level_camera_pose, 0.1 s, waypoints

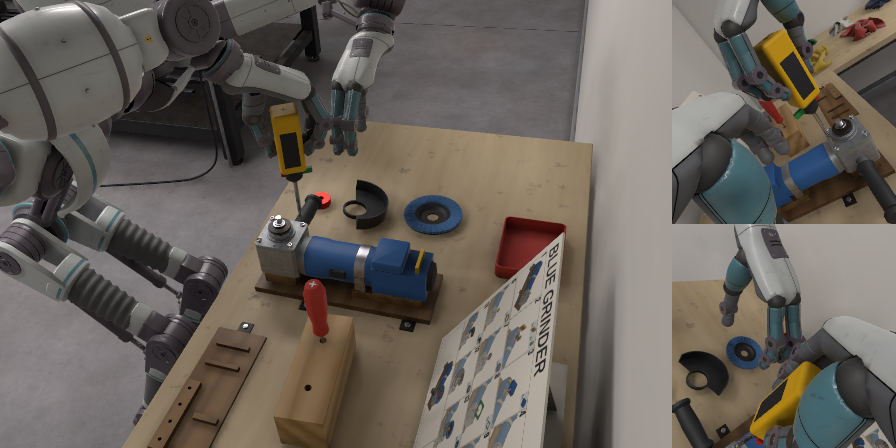R -125 543 838, 0 100 1, 98 0 18, 35, tips 22 30 153, 34 86 154, 9 86 154. L -25 596 937, -7 98 -19, 26 20 94, 86, tips 21 -5 153, 34 -111 155, 9 -111 154. Base. Camera 817, -6 65 76, 100 9 0
R469636460500600501598500518035t500500500i500500500m500500500 L494649484493598481526520594086t500500500i500500500m500500500 B500500500

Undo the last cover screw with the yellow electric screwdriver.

R469638460500600501598500518020t505545483i498476493m498478491 L494649484494598481526520594086
